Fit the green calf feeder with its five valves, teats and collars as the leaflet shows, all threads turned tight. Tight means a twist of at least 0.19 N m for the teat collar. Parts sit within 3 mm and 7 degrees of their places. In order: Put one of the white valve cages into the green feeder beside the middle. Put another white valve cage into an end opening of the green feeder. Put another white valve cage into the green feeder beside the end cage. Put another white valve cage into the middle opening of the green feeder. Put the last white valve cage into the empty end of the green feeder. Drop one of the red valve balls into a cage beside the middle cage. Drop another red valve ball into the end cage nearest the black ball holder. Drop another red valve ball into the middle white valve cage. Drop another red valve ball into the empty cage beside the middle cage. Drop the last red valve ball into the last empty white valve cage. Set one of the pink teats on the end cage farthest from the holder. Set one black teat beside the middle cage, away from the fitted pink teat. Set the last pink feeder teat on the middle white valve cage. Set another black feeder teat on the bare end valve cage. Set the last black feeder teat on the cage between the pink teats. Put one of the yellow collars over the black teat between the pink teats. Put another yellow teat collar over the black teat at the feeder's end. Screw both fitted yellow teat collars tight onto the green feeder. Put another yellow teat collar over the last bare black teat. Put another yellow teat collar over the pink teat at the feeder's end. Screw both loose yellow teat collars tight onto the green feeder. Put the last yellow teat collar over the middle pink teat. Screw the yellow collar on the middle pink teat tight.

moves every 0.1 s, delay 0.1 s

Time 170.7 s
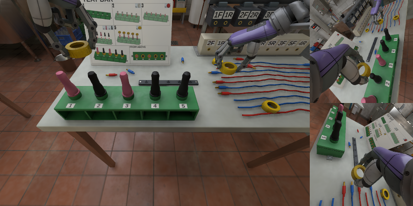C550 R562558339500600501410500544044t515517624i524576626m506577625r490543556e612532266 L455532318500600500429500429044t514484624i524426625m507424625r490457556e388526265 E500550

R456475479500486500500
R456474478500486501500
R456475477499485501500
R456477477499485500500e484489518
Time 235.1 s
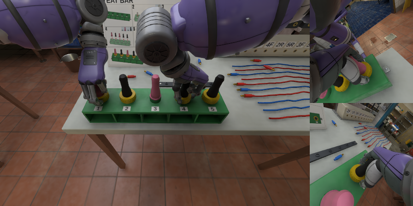C550 R524570315501600499593499537037t500521622i525574625m506572624r490543556e568499291 L455570315500600499497501600044t517485625i524426626m507426625r489457555e412518287 E500550

Rt502498500i500501500m501501500 L500500500501500501500t500501500i500498500m500499500
R498499502t503498501i500502500m501501500 L499500501500499501500t500501500i500498500m500498500
Rt502498501i500502500m501501500 L499500501t500502500i500497500m500497500
Rt506492501i500506500m500506500r500499503e501501500 L499500500500493500500t499504500i500494500m500494500r501502503e497497498
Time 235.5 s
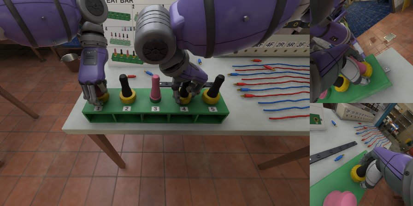C550 R523570315501600500593499536043t499518622i525576625m507576625r490543556e568499291 L456570315500600500497500600049t518487625i525423626m507424626r489457555e412515287 E500550

Rt512490502i499507500m500510500r500499505 L500500500500475500500t498502500i499495500r501503506
Rt512493501r500499505 L500500500501459500500t497500500r501502507
Rt508498501i499502500m500502500r500499505 L500500500501452500500r500501506
R500498500500497500500t504500500r500499505e501495498 L500500500500451500500r500500504
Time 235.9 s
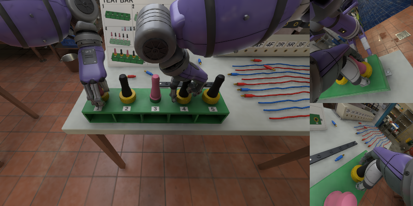C550 R523569315500600500593500536060t510509624i525583625m507585625r490542560e568499291 L456570315500600500467500594057t516490625i524418626m507418626r490460561e407515283 E500550

R500494500500490500500t503501500r500499504e505491495 L500500500500450500500r500500503
R500490500500483500500r500499502 L500500500500450500500
R500487499500478500500 L500500500500451499500e470499466
R500485500500476500500 L500500500501458499500
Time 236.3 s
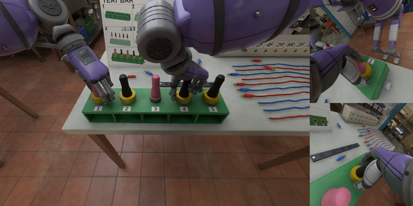C550 R523567315500600500588500547059t514510624i524584625m507584625r490541566e570497290 L456570315499600500414499551056t515489625i524418626m507418626r490460566e395517273 E500550

R501485500500475500500 L500500500501476499500
R501486500500476500500 L500500500
R500486500500476500500 L500500501500499500500
R500486500500475500500 L500500500
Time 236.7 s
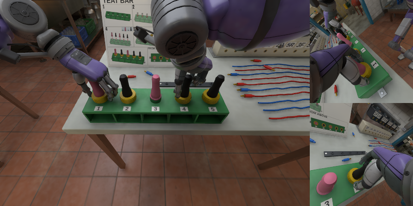C550 R523562316500600500567500574059t515510624i524584625m507584625r490540566e578494286 L456570316500600500401500515056t515489625i524418626m507418626r490460566e388516265 E500550

R500485500500475500500e526507489
R500485500500475501500e527514490
R500486500500475501500e527519491
R501486500500476500500
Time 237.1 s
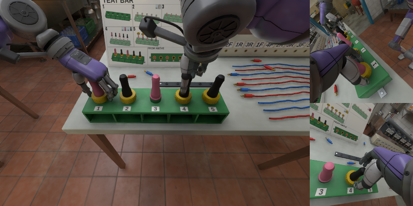C550 R523555315500600500537500593059t515510624i524584625m507584625r490540566e588496281 L456570316500600500401500514056t515489625i524418626m507418626r490460566e388516264 E500550

R501486500500476500500
R500485500500476500500
R500485500500475500500
R500485500500473500500
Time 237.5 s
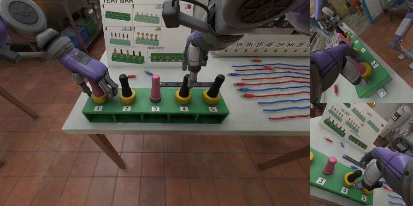C550 R523549315500600500503500600059t515510624i524584625m507584625r490540566e597500276 L456570316500600500401500515056t515489625i524418626m507418626r490460566e388516264 E500550

R500484500500471500500
R500483500500471500500
R501485501500475500500e511505490
R500489501500482500500e506502494
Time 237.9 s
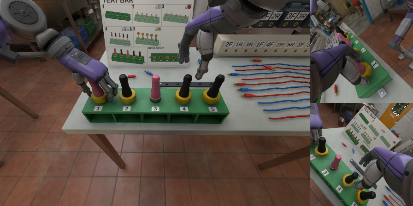C550 R523543315500600500464500593059t515510624i524584625m507584625r490540566e604504271 L456570315500600500401500515056t515489625i524418626m507418626r490460566e388516264 E500550

R500495500500491500500e503499496
Re501500499
R500500500
hold
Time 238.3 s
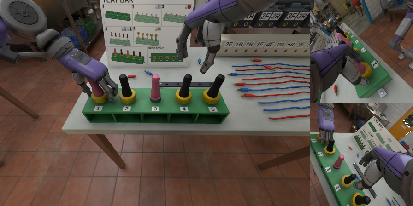C550 R523540315500600500449500586059t515510624i524584625m507584625r490540566e606504269 L456570315500600500401500515056t515489625i524418626m507418626r490460566e388516264 E500550

Lt500496500i500504500m500505500
hold
Lt500501500i500505500m500505500
Li500505500m500506500
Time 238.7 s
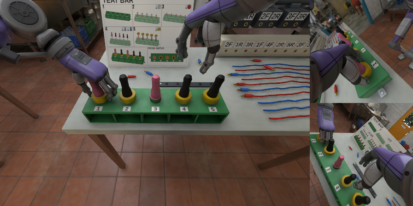C550 R523540316500600500449500586059t515510624i524584625m507584625r490540566e606504269 L456570316500600500401500515052t515488625i524421626m507422626r490460566e388516264 E500550

Li500506500m500505500
Li500506500m500502500
L500500500500507500500i500503500m500500499
L499500500500525500500t500492499i500504499m500505498
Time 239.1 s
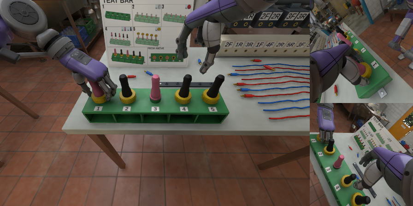C550 R523540316500600500449500586059t515510624i524584625m507584625r490540566e606504269 L456570316500600500401500515049t515490625i524426626m507426626r490460566e388516265 E500550

L499500500499541500500t501483498i499508498m499509498r500500497e524499529
L499500500499549500500t501476496i499512497m499512497
L499500500500550500500t501478496i499512497r500500497
L499500500500550500500t500477496i499515497m500514496r500500497e532499529
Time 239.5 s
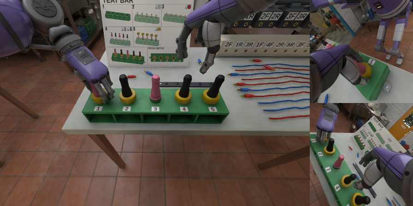C550 R523540316500600500449500586059t515510624i524584625m507584625r490540566e606504269 L456570315500600500419500559044t516486624i524426626m506427625r490460564e396517274 E500550

L499500500500549501500r500500497
L499499500500549501500t496477496r500500497e530496521
L499499500500543501500
L498499500500526501500t489477495m502511496r500499497
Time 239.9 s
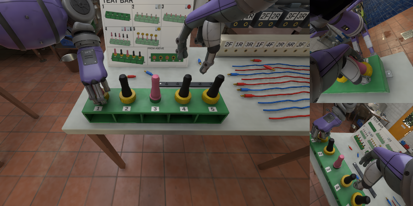C550 R523540316500600500449500586059t515510624i524584625m507584625r490540566e605504269 L456570315501600500475500597043t523485624i524426626m504429625r490460560e408516285 E500550

Lt485478495
R500500500 L499500501
Lt482478495r499499499
Lt490487498i499509498m501507498r500499499
